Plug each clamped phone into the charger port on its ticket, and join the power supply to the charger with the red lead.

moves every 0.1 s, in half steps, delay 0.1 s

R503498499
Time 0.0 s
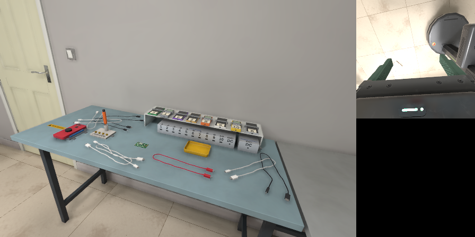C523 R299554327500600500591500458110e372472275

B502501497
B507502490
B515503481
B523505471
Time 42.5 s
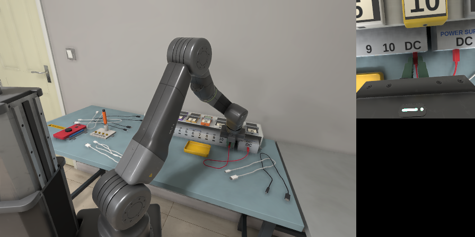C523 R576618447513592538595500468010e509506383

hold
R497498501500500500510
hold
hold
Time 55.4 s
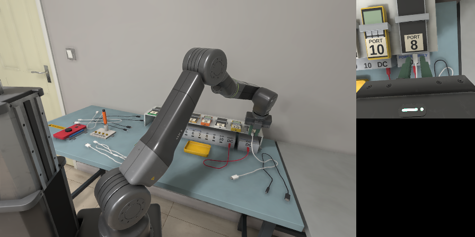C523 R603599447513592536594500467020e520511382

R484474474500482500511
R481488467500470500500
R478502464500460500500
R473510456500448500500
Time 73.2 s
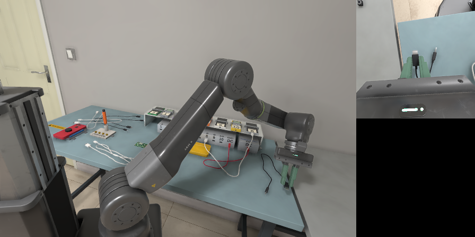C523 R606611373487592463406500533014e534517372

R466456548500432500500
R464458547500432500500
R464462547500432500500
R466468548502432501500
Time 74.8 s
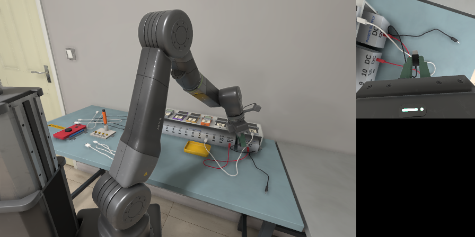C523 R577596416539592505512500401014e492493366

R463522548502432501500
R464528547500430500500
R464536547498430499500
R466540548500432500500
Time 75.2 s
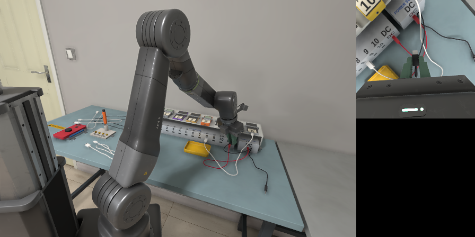C523 R569601426532592523559500419014e492493366

R467540546499436502500
R470540543499442502500
R483540545500456500500
R496538546502472501500
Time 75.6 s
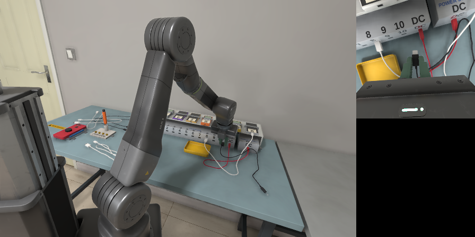C523 R563610436518592534589500455014e496496372

R504532539500486500500
R506522528
R503510515
hold
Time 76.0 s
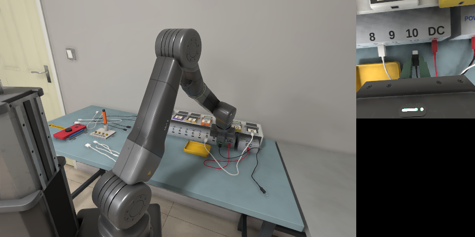C523 R563617445513592536594500467014e501501380

hold
hold
hold
hold
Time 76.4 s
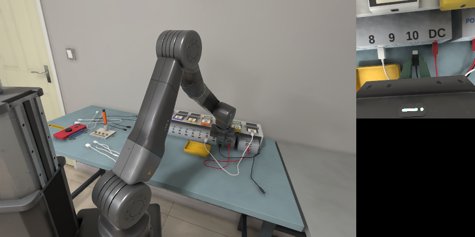C523 R563618446513592537594500467014e501502381

hold
hold
hold
hold
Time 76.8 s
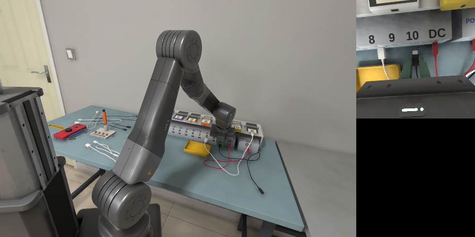C523 R563618446513592536594500467014e501502381

R502498505
R505500512
R506500514502498501500
R506498514
R505496512
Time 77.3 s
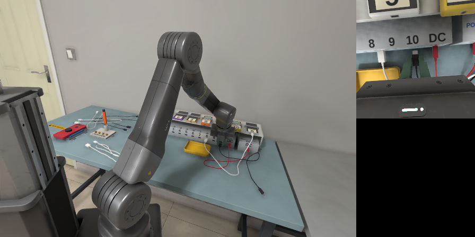C523 R564618448513592537595500467014e502503382

R502498513
R505498516504502497500
R507498517
R507500517506500497500
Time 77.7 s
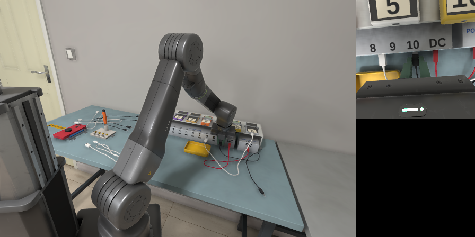C523 R565618450512592536594501467014e503503384

hold
hold
R507498517
R509498521506500497500
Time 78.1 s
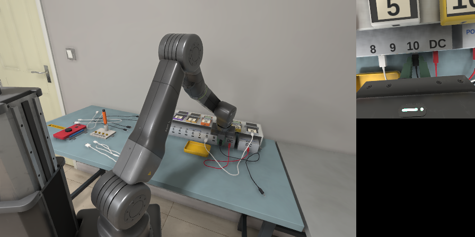C523 R565618451512592537594500467014e503504384

R509498525509500496500
R511498526
R509498525
hold
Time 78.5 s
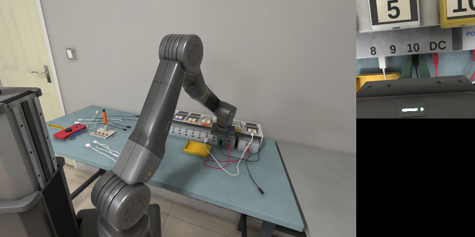C523 R565618451512592538595501467014e503504384

hold
R504498509504500497500
R501498498501500498500
R500498496
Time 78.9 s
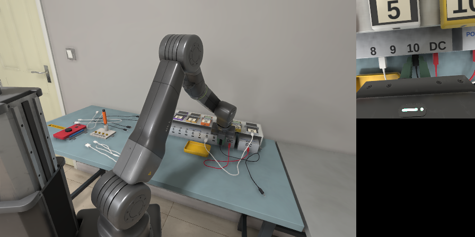C523 R565618451512592537595500468014e503504384

R499498497500500500500
hold
hold
hold
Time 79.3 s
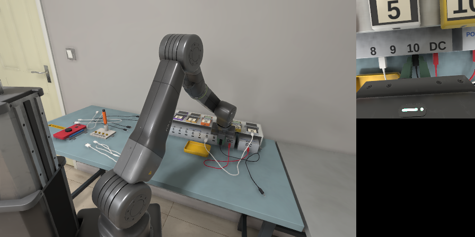C523 R565618451512592537595500468014e503504384

hold
R500498496
hold
hold
R499498497
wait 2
R499498497
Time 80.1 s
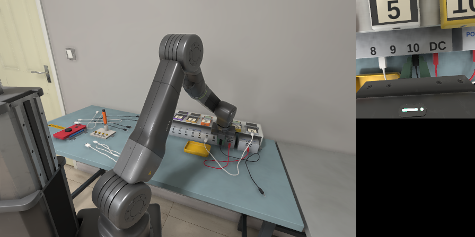C523 R565618451512592537595500468014e503504384

hold
hold
hold
hold
R499498497500500500510
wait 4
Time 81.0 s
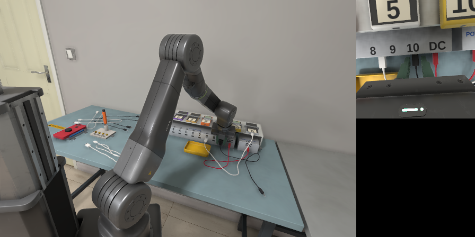C523 R565618451512592537595500468024e503504384

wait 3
R498498499
R499498502
hold
hold
R497496496
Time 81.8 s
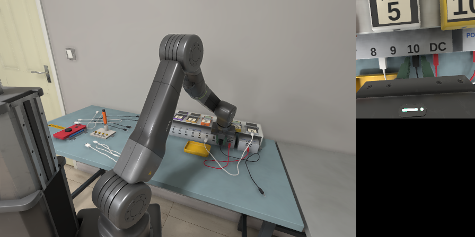C523 R565618452512592537595500468024e503504384

R497484489
R496472482501502498500
R497468476501510498500
R498472474500520500500
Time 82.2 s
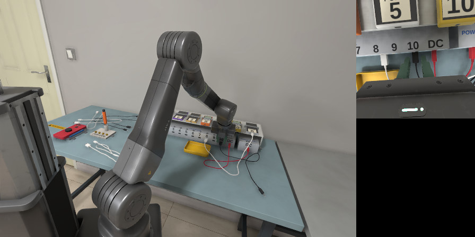C523 R565614449513592537594500466024e502502382

R502482470500534500500
R506490467500546500500
R509496462500558500500
R513496457500564500500
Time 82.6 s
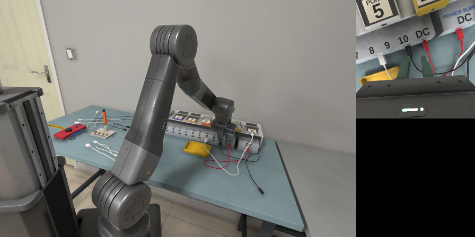C523 R566611443523592532581500442024e498499378

R513496455500566500500
R512496456500568500500
R512496456500568500500
R512496456500568500500
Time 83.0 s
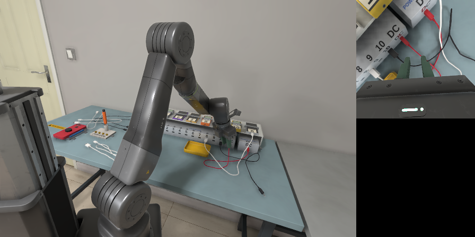C523 R569610434535592517544500410024e495498376

R513496455500568500500
R513496455500568500500
R513496455501568498500
R512496456501568498500
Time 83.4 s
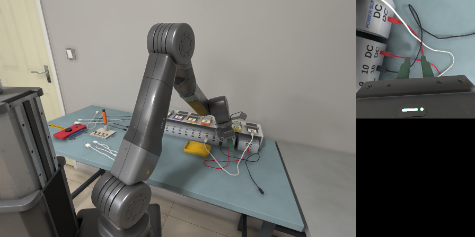C523 R571610425539592498495500400024e496498377

R510496455500568500500
R510496455500568500500
R512494456500568500500
R512496456500566500500
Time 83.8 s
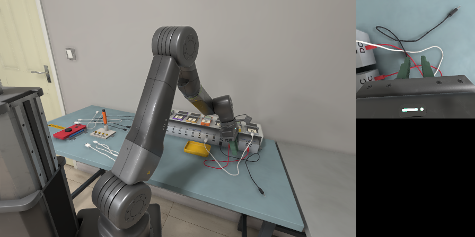C523 R574609416533592480448500415024e499500379

R510496455500566500500
R510496455500568500500
R510496455500568500500
R512496456500566500500
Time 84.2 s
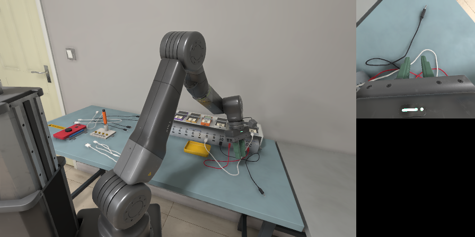C523 R576609407519592466413500451024e504502380

R510496455500566500500
R510496455500566500500
R510494455500566500500
R509496457500566500500
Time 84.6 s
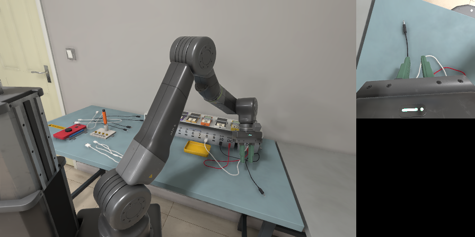C523 R579608397501592461400500498024e511505379

R510496460500562500500
R508496464500554500500
R506506472500542500500
R504516480500532500500
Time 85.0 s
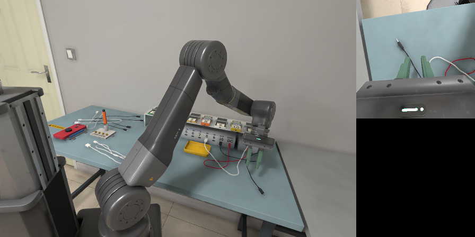C523 R581608390484592465409500541024e518507376

R501526489500518500500
R498528495500506500500
R497520496
R499506497
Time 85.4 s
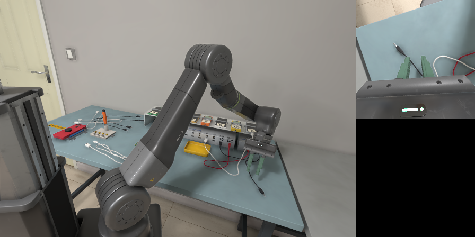C523 R582613388480592467414500551024e521509376

hold
R498498499
hold
R501500494500492500500
R504502488500484500500
R507504483500476500500
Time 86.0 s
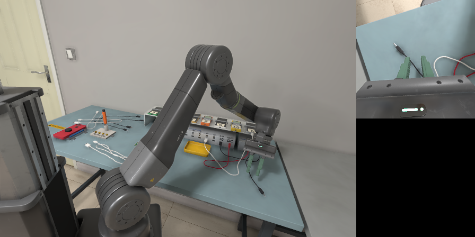C523 R582614387481592466413500549024e522510376

R509506478501470498500
R510508476501466498500
R510508476500464500500
R510508476500464500500
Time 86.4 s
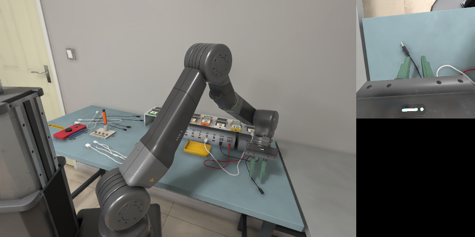C523 R584615383489592463404500530024e521508375

R509506478500466500500
R509506478500466500500
R509508478500466500500
R508514481501472498500
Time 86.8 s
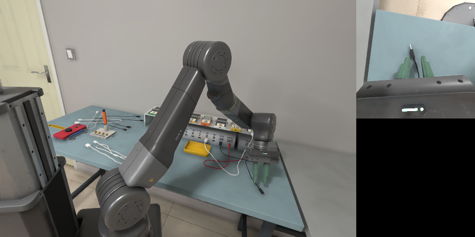C523 R586617379498592461400499504024e520507374

R505518487501480498500
R503524490
R500524496500496500500
R498516499
